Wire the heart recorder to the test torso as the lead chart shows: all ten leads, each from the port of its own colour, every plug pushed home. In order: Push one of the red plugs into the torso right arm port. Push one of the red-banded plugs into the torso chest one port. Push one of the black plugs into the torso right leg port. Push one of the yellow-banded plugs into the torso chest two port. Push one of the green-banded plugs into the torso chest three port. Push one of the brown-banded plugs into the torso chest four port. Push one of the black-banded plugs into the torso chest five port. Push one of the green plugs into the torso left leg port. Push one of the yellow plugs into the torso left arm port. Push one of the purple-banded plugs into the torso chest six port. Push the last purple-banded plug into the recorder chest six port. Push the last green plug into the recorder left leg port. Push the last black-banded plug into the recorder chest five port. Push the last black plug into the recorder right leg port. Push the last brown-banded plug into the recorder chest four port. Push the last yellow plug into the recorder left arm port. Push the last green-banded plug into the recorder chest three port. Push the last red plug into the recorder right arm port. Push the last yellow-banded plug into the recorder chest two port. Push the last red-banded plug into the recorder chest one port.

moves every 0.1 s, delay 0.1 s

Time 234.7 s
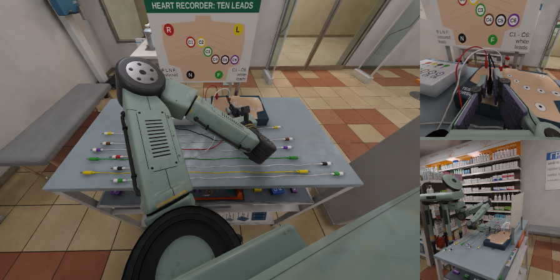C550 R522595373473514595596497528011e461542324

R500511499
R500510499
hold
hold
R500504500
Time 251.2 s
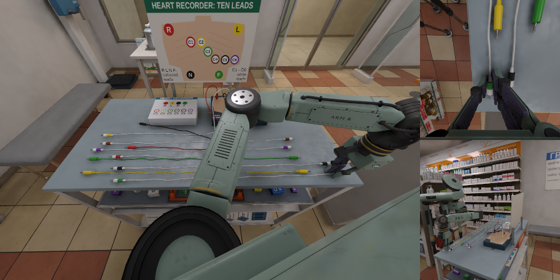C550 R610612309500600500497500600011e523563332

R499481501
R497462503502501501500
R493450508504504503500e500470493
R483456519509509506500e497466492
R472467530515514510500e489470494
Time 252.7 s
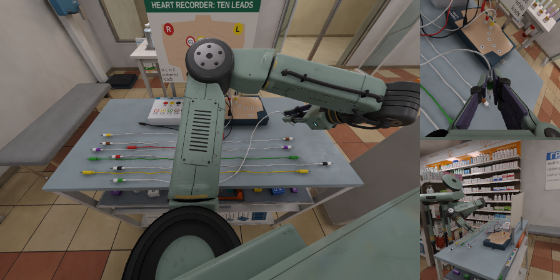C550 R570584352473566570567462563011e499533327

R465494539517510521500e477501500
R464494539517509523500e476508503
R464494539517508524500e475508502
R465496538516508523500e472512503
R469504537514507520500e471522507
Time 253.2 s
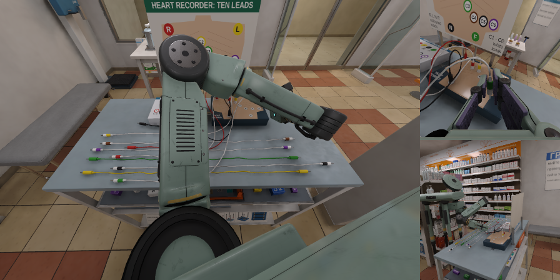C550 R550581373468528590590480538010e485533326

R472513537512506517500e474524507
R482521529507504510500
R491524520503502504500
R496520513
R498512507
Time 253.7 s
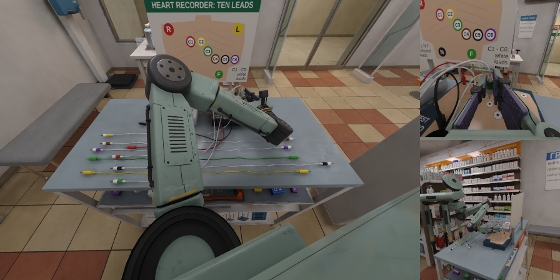C550 R538588390472504596596498529010e475543329

R500506503
hold
hold
hold
hold
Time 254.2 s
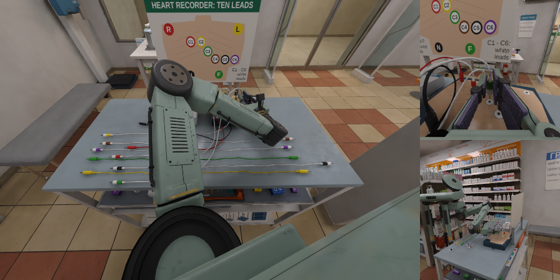C550 R537591392472504596596498528010e475545330

hold
R500502500
R500504500
R500505500
R500505499
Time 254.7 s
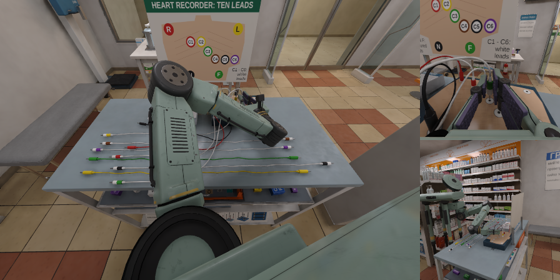C550 R537592392472504596596498528010e476546330

R500504499
R500504500
R500504500
hold
hold
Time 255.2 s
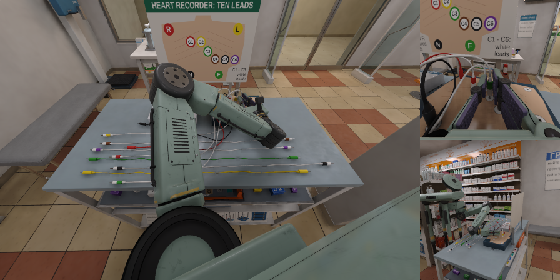C550 R537594392472503596596498528010e476547331

hold
R500502500497500499500
R500503499494500498500
R500504498492500498500
R500506498491501498500
R500508498493500498500
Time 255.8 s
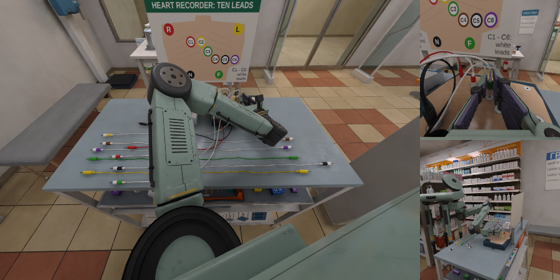C550 R537594392472509595596497528011e474547331

R500508499
R500510499
R500511499
R500511499
hold
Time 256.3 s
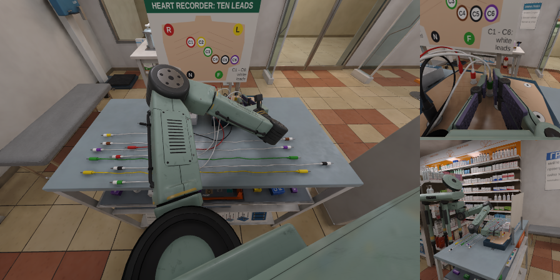C550 R537597392472514595596497529010e473548331

hold
R500504500
R500501500497500500510
R500500500498500500508
hold
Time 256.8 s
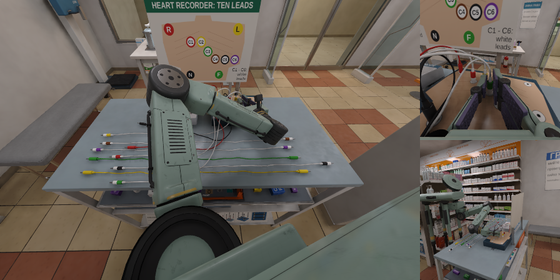C550 R537597392472515595596497529011e473548331

hold
R500499498
R502498491e502495499
R505494482
R509480472499500499500
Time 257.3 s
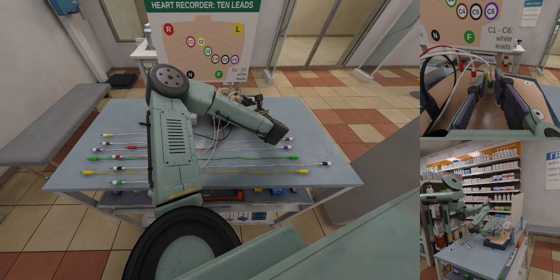C550 R538596390472515595596498529019e474547330

R512469466497499497529
R517475469492495489500
R522488476487491481500
R524499482485489478500e516517510
R523504485485490478500e517512507
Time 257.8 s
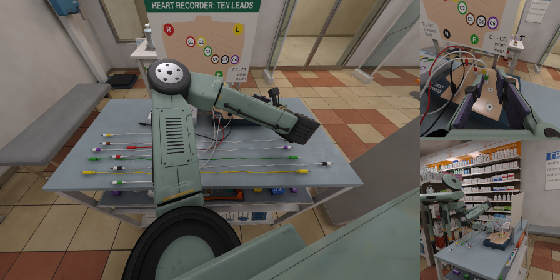C550 R546585375470531590592486535030e477546331

R523505485485489478500e515503504
R524505485484488477500e514492499
R524505485484488479500e513490498
R524504484484487480500e512491498
R524504484484485481500e513499501
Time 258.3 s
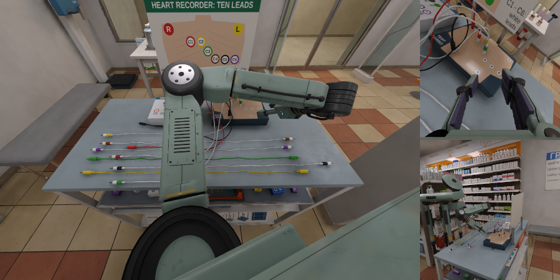C550 R557588367472563572574466558048e485546332

R524504484483484482500e513501501
R524505485482484483500e513501501
R523504485483483485500e513507503
R523504485482482486500e514511504
R524505484482481487500e512503501
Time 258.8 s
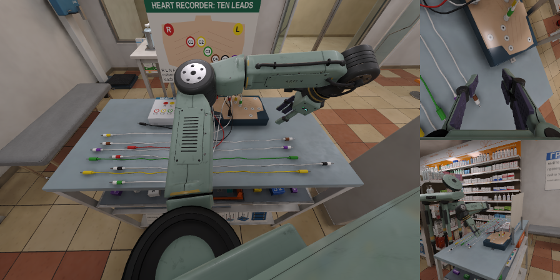C550 R572590358483591537536471588048e493547333

R522505485483482488500e509503501
R520505486484483489500e506510503
R516513490487487490500
R511519493491491493500
R506518496495495496500
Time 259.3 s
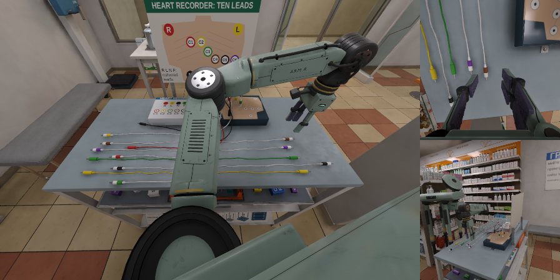C550 R583593351495600507504494600048e498552334

R502511499
R500506500
hold
R500501500
hold
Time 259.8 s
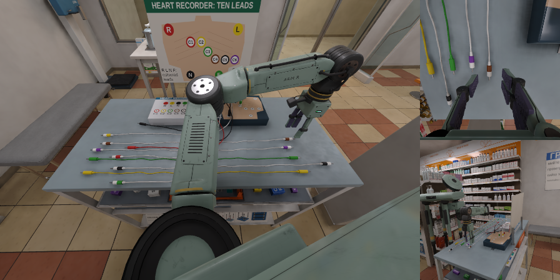C550 R585600349500600500497500600048e497556336

hold
R495507500500500500469
R491514499
R489518499e486506501
R490518499499499500500
R493517500
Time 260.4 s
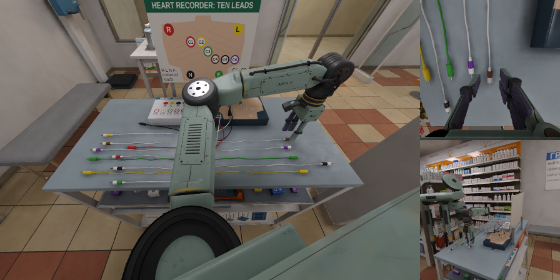C550 R582605349500600500497500600035e494558336

R497514500500500500500
R499511500
R499509500500500500483
hold
R500502500
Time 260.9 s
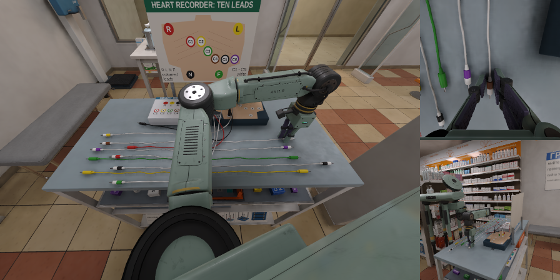C550 R580612349500600500497500600015e491562337

hold
hold
hold
hold
hold
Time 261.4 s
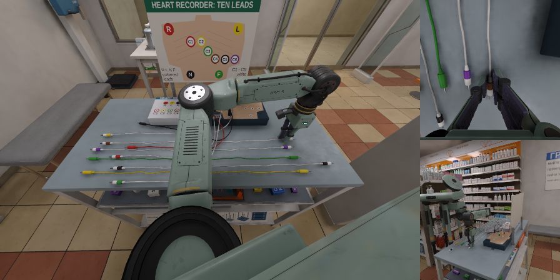C550 R580612349500600500497500600011e491562337

R500491500
R500478501
R498458502503502502500e505474495
R495447504506506504500e507465492
R489454509512511508500e506466491
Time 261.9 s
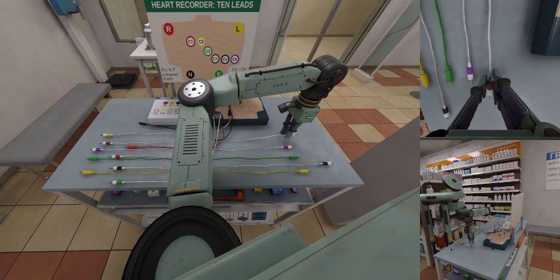C550 R579602349499600501498499600011e492557336

R484472515517516512500e502471491
R481486517520519514500e498475491
R481492518521520515500e494479491
R481494517520519515500e493482492
R481494517519518516500e492482492
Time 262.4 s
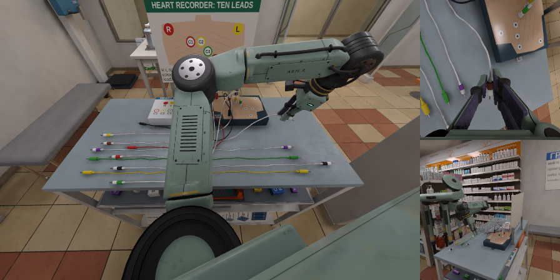C550 R571587357484592534530472591011e492542331

R481494517519516517500e493482491
R481494518519516519500e494485492
R481494517518515521500e494495497
R481494517518513522500e496495497
R481494516518511522500e497497498
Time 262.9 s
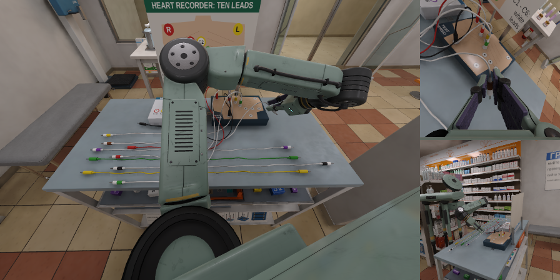C550 R560584366473566570568462562011e487535327

R481492516518510524500e497498499
R481493516517509525500e497501500
R482494517517509525500e496503501
R482500519517508523500e493508504
R483507520515507521500e491514506
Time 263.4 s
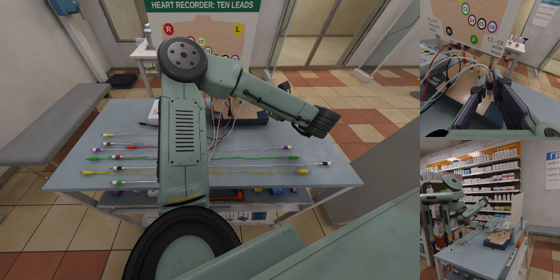C550 R550581375468525591591482537010e485534327

R487519521510505514500e491522509
R492525519505503506500e495522509
R495522514
R498513507
R499506503
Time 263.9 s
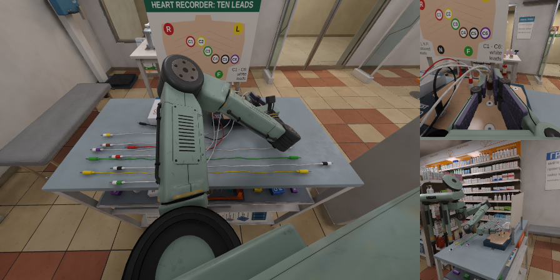C550 R544589385472503596596498528010e482543331

hold
hold
R500500500
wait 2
R500502500
R500504500
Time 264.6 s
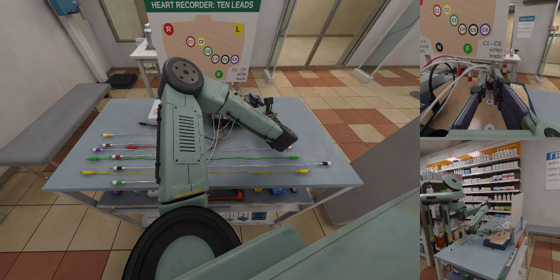C550 R543591386472503596596498528010e482544331

R500505500
R500504500
R500504500
R500505500
R500504500
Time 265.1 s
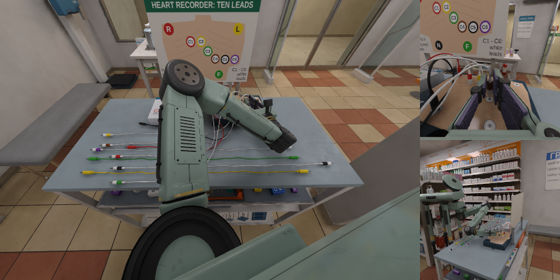C550 R543593386472503596596498528010e482546332

hold
hold
R500502500499500500500
R500503500496500499500
R500503500493500498500
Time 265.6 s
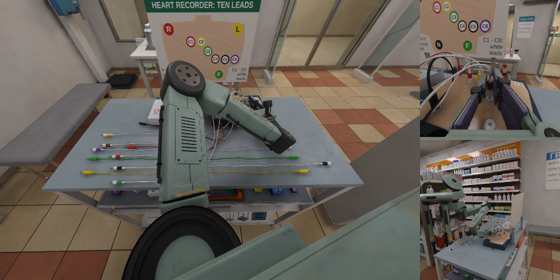C550 R543594386472503596596498528010e483546332

R500505499491500498500
R501507498491500498500
R500507498494500499500
R500509499
R500511499
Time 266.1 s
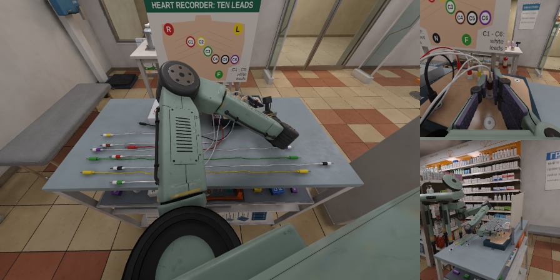C550 R543595387472513595596497529011e480546332

R500512499
hold
hold
hold
hold
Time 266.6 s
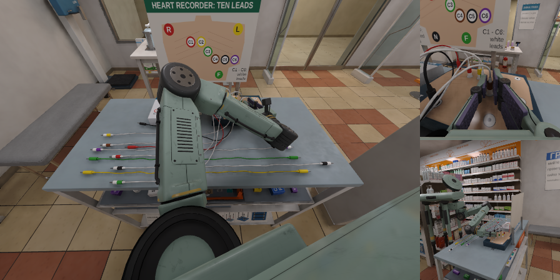C550 R543596387472513595596497529010e480547332

R500504500
R500501500497500500510
R500500500497500500508
hold
hold
